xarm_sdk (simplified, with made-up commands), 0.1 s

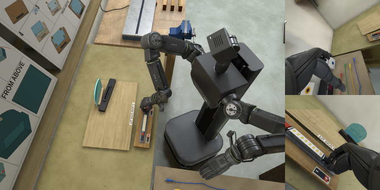R 445 -73 43, 1 2 -100, 88 -48 0, 8, tips 12 28 104, 20 49 105, 5 48 105, -9 36 47, -18 36 42. L 362 411 314, 0 0 -100, -100 0 0, 81, tips 13 10 103, 18 -89 104, 3 -90 105, -11 -90 102, -24 -88 86. Camera 714 518 1267, -20 -49 -85, -92 39 -1
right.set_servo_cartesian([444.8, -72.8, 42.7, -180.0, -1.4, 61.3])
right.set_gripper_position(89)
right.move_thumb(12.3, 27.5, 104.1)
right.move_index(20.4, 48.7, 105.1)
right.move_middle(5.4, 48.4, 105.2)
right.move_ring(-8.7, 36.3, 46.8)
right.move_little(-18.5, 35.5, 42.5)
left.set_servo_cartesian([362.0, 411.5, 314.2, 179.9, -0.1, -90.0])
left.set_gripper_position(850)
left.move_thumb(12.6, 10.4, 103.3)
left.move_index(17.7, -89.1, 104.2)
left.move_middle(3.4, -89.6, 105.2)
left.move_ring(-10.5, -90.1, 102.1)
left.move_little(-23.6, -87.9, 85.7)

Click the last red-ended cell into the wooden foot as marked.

right.set_servo_cartesian([444.5, -72.6, 42.7, -179.9, -1.2, 61.4])
right.set_gripper_position(76)
right.move_thumb(12.3, 26.5, 104.1)
right.move_middle(5.4, 48.5, 105.2)
right.move_ring(-9.0, 35.7, 46.6)
right.move_little(-18.2, 35.5, 42.4)
left.set_servo_cartesian([362.5, 411.5, 314.3, 179.9, -0.1, -89.9])
